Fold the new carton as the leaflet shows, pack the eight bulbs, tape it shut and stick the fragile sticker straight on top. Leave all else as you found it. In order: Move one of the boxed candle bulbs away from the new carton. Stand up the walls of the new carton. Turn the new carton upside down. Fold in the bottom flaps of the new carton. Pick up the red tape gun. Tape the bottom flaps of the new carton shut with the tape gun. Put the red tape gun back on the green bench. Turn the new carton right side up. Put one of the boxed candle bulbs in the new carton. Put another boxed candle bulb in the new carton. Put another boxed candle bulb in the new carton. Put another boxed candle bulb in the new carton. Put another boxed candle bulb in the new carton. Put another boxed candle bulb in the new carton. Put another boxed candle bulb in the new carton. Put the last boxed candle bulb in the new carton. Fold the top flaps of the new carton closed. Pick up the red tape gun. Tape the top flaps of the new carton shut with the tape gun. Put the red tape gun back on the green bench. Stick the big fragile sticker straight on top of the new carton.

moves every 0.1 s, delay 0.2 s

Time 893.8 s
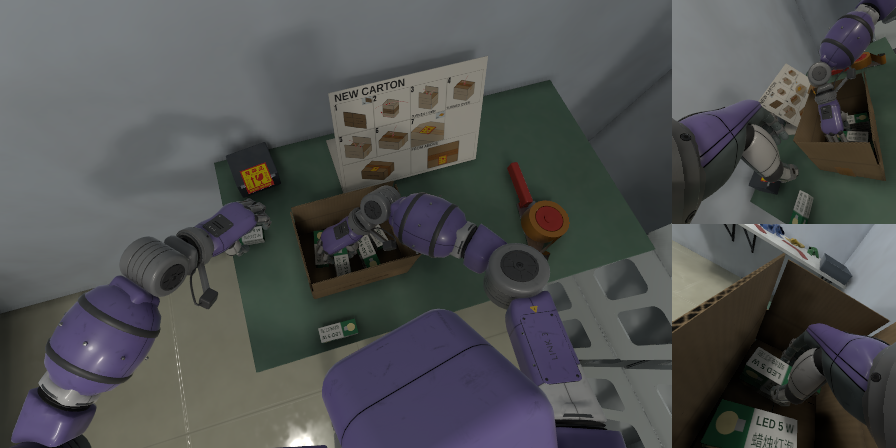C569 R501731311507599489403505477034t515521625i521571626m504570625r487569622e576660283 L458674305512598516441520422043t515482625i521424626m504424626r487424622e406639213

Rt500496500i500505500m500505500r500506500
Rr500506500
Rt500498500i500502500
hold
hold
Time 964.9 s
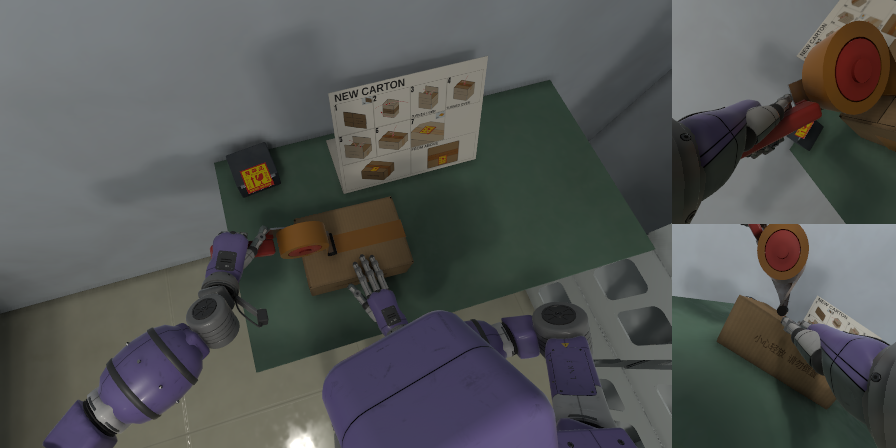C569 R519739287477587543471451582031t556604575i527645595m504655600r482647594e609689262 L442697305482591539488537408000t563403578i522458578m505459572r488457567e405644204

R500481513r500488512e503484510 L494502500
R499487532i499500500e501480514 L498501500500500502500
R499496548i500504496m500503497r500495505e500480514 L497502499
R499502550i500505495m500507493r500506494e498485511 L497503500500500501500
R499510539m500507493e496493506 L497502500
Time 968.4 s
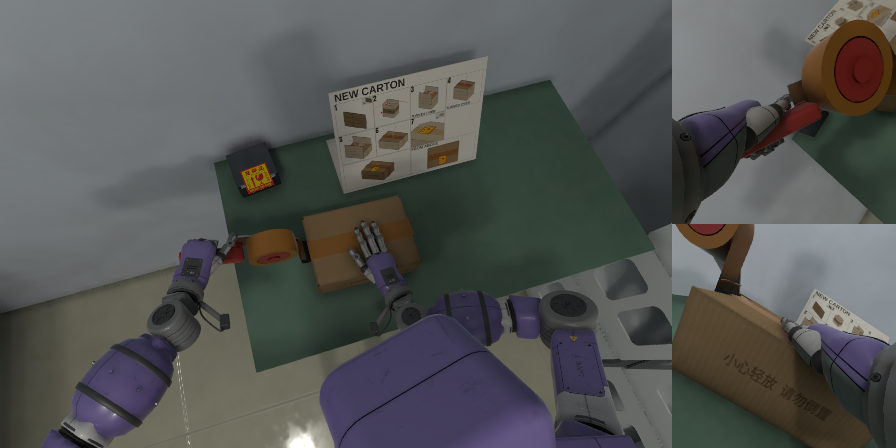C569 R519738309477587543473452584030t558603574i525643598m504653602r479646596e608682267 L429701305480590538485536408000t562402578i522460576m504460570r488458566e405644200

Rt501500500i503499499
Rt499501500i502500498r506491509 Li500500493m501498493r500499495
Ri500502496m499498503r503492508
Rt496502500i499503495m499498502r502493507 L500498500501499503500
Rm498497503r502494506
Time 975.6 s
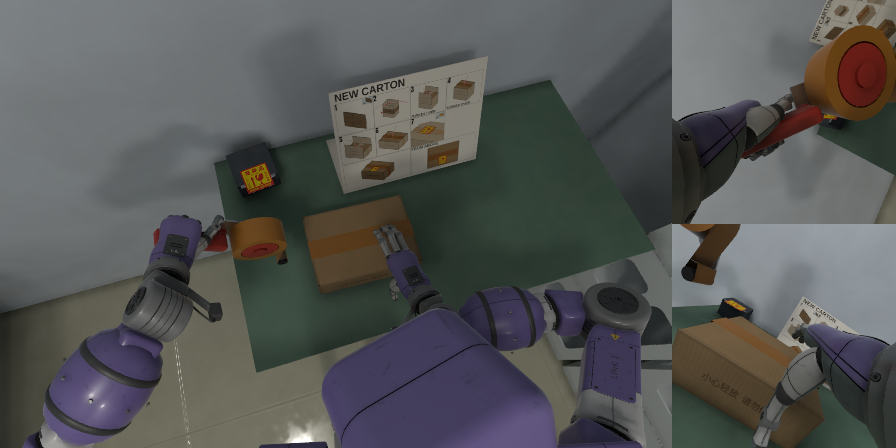C569 R529718303480591537471459586096t518464609i521630607m504631608r488631604e620669267 L425672303460586530481524405000t564404579i522462576m504461570r488459565e405643199

R500493500502499496500t497504504i500496504m500495504r500496504 L505498507500501499500
R498476500506495486500i500495505r500496505 L515493525499505500500
R497461501509491478500i500495505m500495505e485467521 L525489540498509501500
R497454502510489473500t500503503i500495504m500495504r500495504e481458524 L532487547498511501500
R497453502511489472500t500503502e479456521 L535486545499511501500
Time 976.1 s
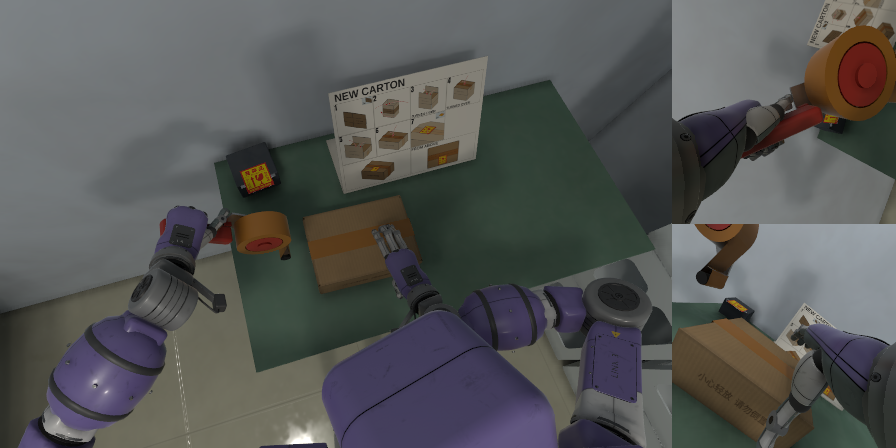C569 R529709303492590542459458581096t515467610i521625612m504626612r488627608e617663272 L431670312460586531474522406000t564404579i522462576m504461570r488459565e405639210

R497455500511490473500t500504503e479457517 L537486541500510501500
R497453500511490473500t500501500i500497501e479454514 L539485539500510501500
R498456501510490473500t500505502i500495502m500497501e481455510 L541488536500510501500
R498454501511489473500t500501500i499500500m500500501e481452505 L544486536500510501500e523483542
R498455501511490473500t500503502i500498501m500499500 L545486532500509501500e526483539
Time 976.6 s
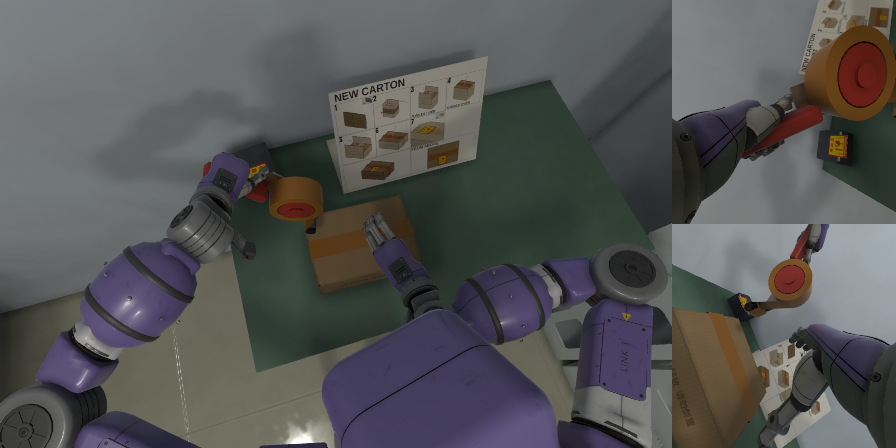C569 R529685305524576561427472563096t515471613i521619615m504622615r488623611e607640280 L450664334462585537456519412000t564404579i522462576m504461570r488459565e413630235

R498457501511490474500t500508504i500495502m500498500 L546486529501509501500e528485537
R498461502511490473500t500513506i500491504m500495501 L549488526501509501500e529489534
R499465505510490473500t500496498i500504499m500502500 L549488524501509501500e530489532
R500467511510490474500t500492496i500507497 L551487522501509500500
R499475518511489473500 L553489520501509500500
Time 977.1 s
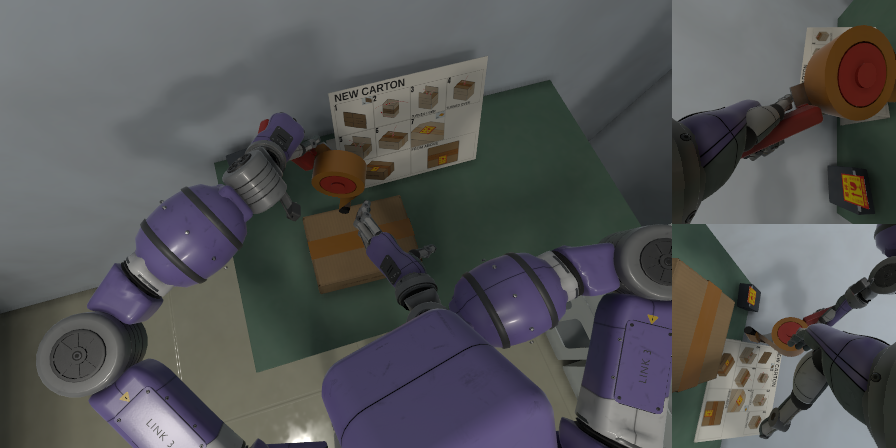C569 R528663307540545580410501545096t515481618i521614618m504618616r488623611e599617278 L474657350464583543442516420000t564404579i522462576m504461570r488459565e428623254

R499491527511490474500 L554489516501509500500
R499511530511490474500 L553490514501509500500
R500530525511489474500e487506506 L553490513501508500500e537492521
R500535516509490477500 L546491511501507500500
R501522507505495487500 L527494505
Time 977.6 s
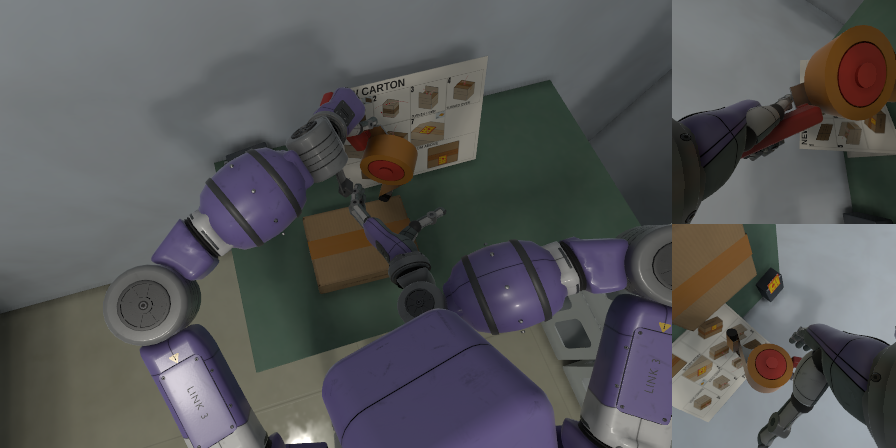C569 R528660320537509592413537532096t515472614i521621614m504622616r488623611e596612277 L502652360469581550430516430000t564404579i522462576m504461570r488459565e446619267

hold
hold
L499498499
hold
hold
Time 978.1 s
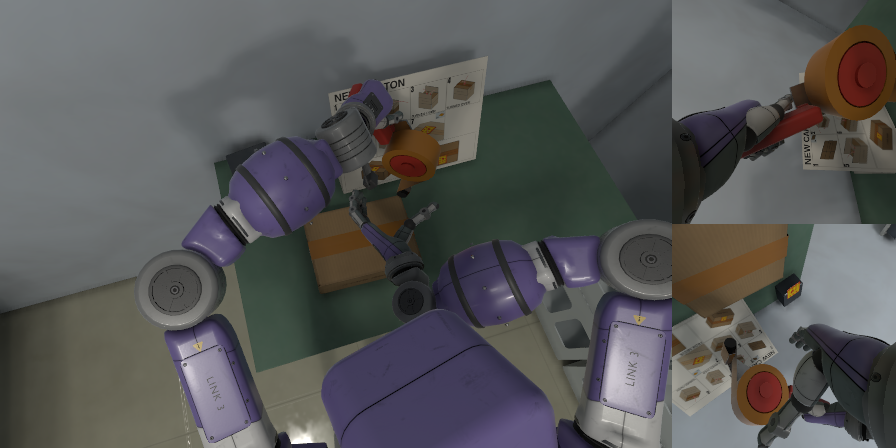C569 R528666322533500594416546530096t515472614i521621614m504622616r488623611e593613278 L508651361470580552427516433000t564404579i522462576m504461570r488459565e451619269

R500499501
L499499499499500499500
R500499500
hold
hold
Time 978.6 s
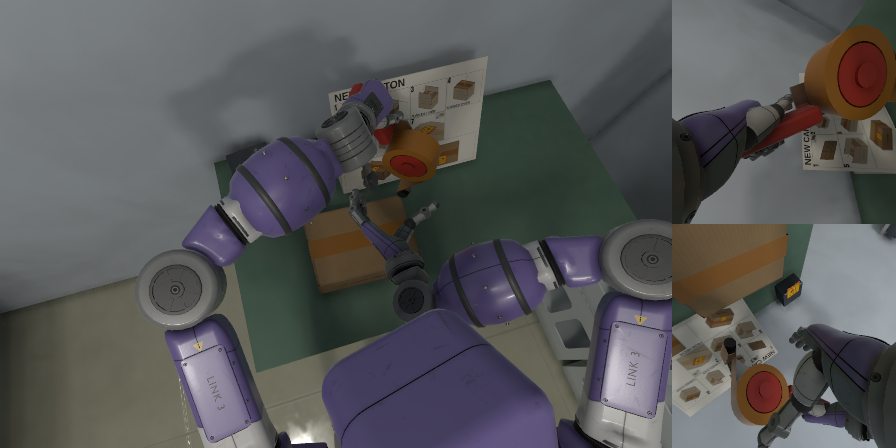C569 R528665322534500594416545530096t515472614i521621614m504622616r488623611e593613278 L508651361470580552427516433000t564404579i522462576m504461570r488459565e451619269

R507499515499499499500
R513499530497499499500
R517499537
R514501533t500503502i500497502m500496502r500498502e512502497
R510501526t500504503i500498501m500498501r500495504
R506500519t501514506i500492503m500495501
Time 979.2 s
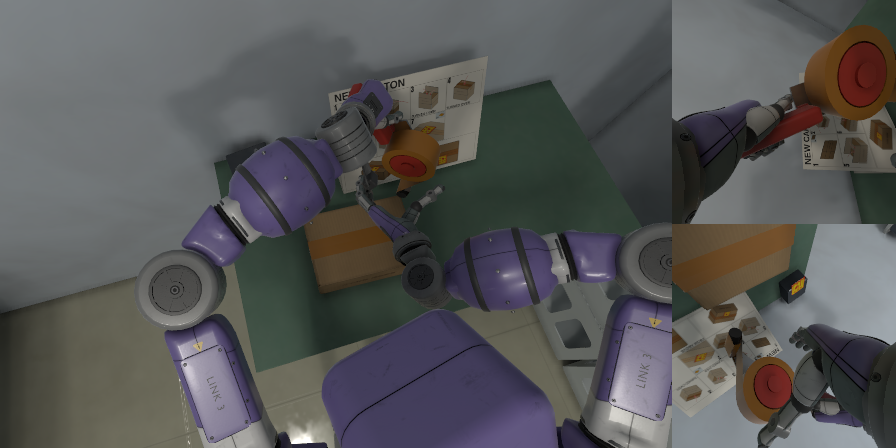C569 R533665333533503594416547528096t515472614i521621614m504622616r488623611e601614277 L508651361470580552427516433000t564404579i522462576m504461570r488459565e451618269

R505501514t500502502i500497502m500498502
R505500512t500506502i500496502m500497501
R503500508t500495498i500504499m500501501
Rt500501500i500501500m500499501
Rt500512504i500494503m500496502
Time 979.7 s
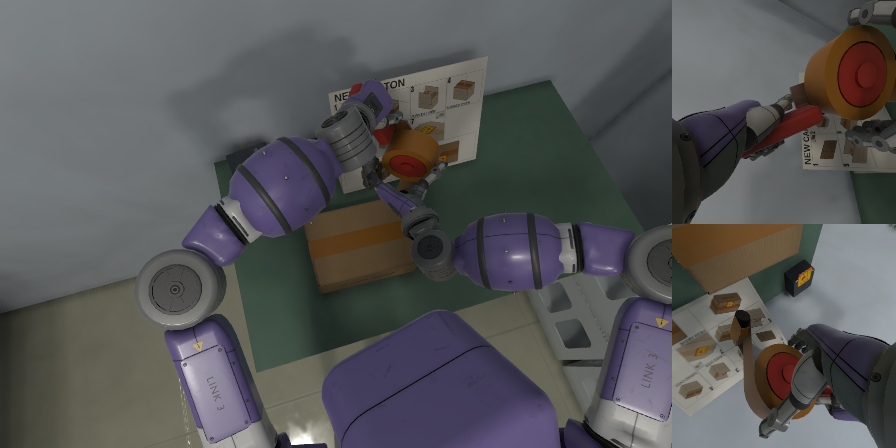C569 R536666343533503594416547528096t515481618i521615618m504617618r488618615e603615276 L508651361470580552427516433000t564404579i522462576m504461570r488459565e451618269

Rt501522506i500487505m500492502r499495503
R500500499t500495498i500500501m500499501r499498502
Ri500502501m500498503r500495503
Ri500507497r500495503
Rm500496503r500494503
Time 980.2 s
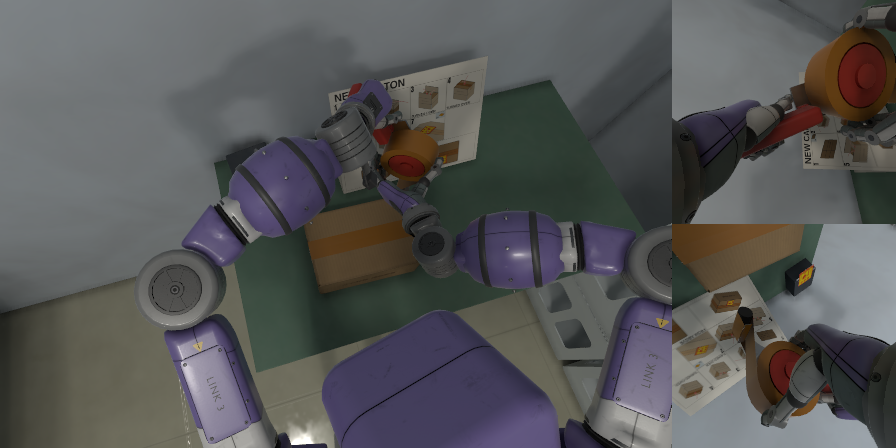C569 R536665343533503594416547528096t515485620i521612620m504613620r487615617e603615276 L508651361469580552427515433000t564404579i522462576m504461570r488459565e451618269

Rm500495503r500495503
Rm500495502r500495502
Rm500494502r500495501
Rm500495501r500495500
Rm500496500r500495500
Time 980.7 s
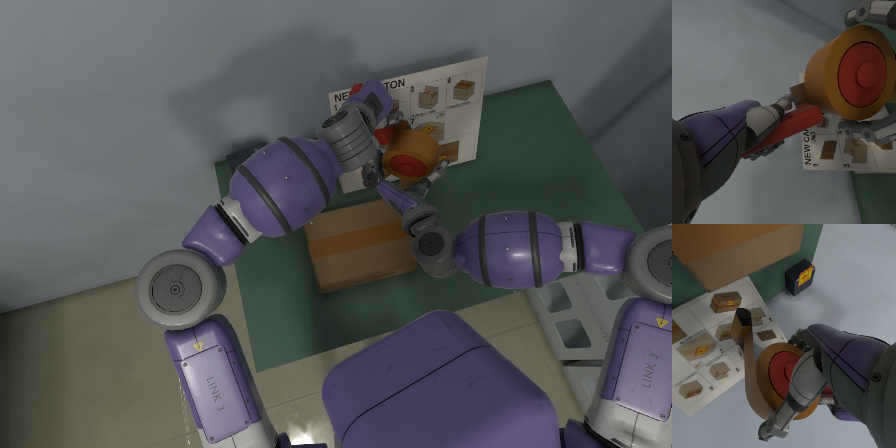C569 R536666343533503594416547528096t515478617i521617617m504607625r487607621e603615277 L508651361470580552427516433000t564404579i522462576m504461570r488459565e451618269

Rt500507503i500496502m500498500r500502500
Rt501524507i500487505m500493501 Li500500493
Rt502540507i499479506m500487501
Rt502539504i499479505m500484501
Rt501535503i500482504m500477500r500499500
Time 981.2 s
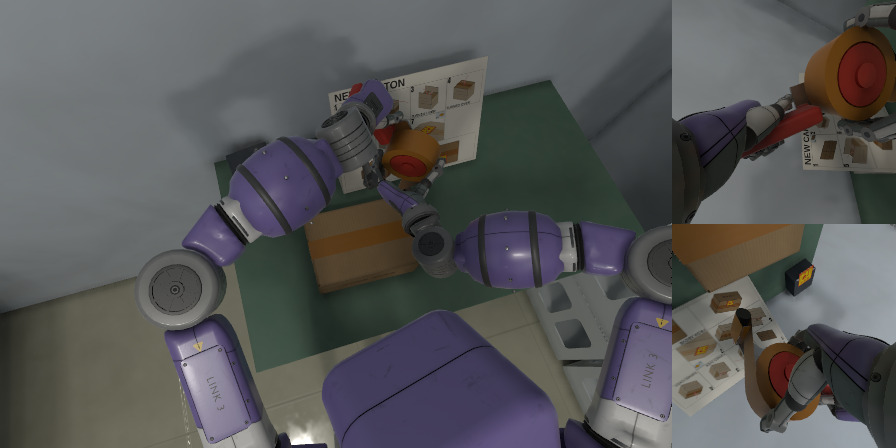C569 R536665343533503594416547528096t516490622i521606622m504606625r487606621e603615277 L508651361469580552427516433000t564404579i521462576m504462570r488459565e451618269

R500500500500500500500t500536502m500476500r500497500
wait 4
Rt499536501i500481504m501475500r500494501
hold
hold
Rt497535500i499479504m500473500r501496501
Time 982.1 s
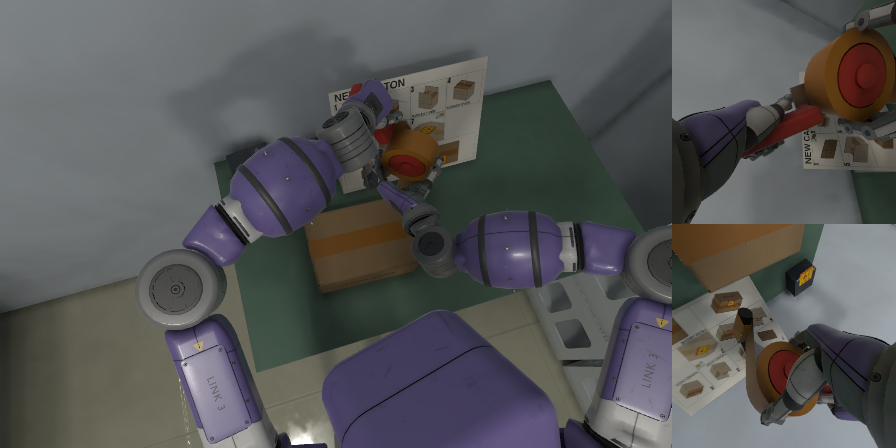C569 R536666343533503594416547528096t517491623i521607621m504607625r487603621e602615276 L508651361469579552428515433000t564404579i521462576m504462570r488459565e451618269

L501499499499501499500i501499496m501498496r500499498
Rt496534500m501472500r501494502 Li501490512m501491516r500494516
Li501469525m501470536r500477533
Rr501492502 Li501462524m500461537r499464537
Li500467516m500467523
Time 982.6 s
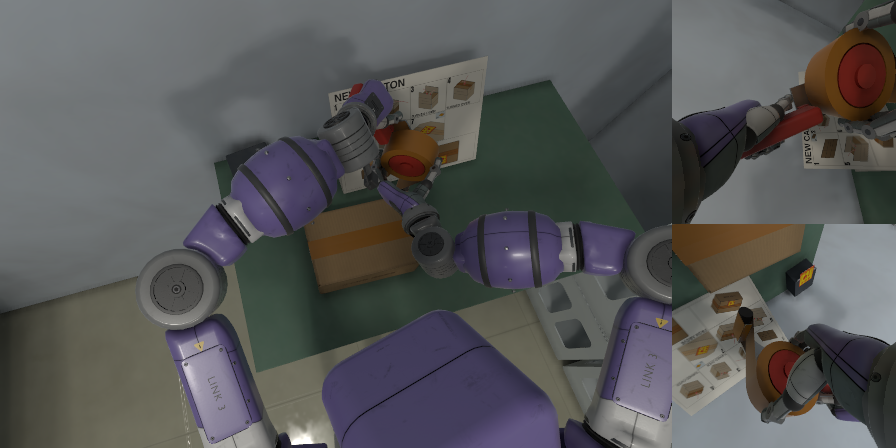C569 R536666343533503594416547528096t517492623i521608621m504608625r488603622e602615277 L509651361469579552427515433000t564404579i522452589m505453587r488454582e452618269

Rt495533500i500478504r500493501 Li501485506m500483508
Li501493502m500490502r500494502
Li501498500
L502497499
Rt494532500m500470501r501491502 L508490498
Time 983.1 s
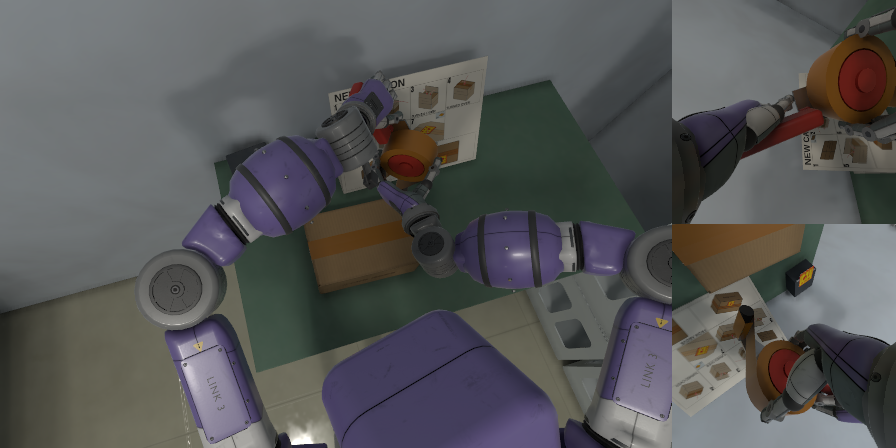C569 R536666343533503594416547528096t517492624i521609621m505609625r488605621e603615277 L508651361470580552427515433000t564404579i523420605m505417611r487422606e451618269

L514482496
Rt493531500 L517477495
L519472495
L522463495
L524458494
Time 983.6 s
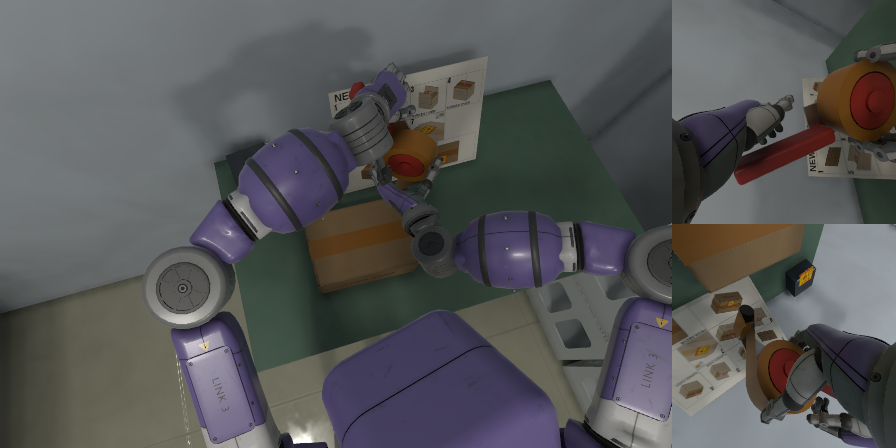C569 R536666343533503594416547528096t516492624i521609620m505610625r488605621e603615277 L515642360470580552427515433000t564404580i523420605m505416611r487422606e456614270

L525456494e527478497
L521464495
L512480497
Rt493531500i500475505m500469500 L503494498
hold
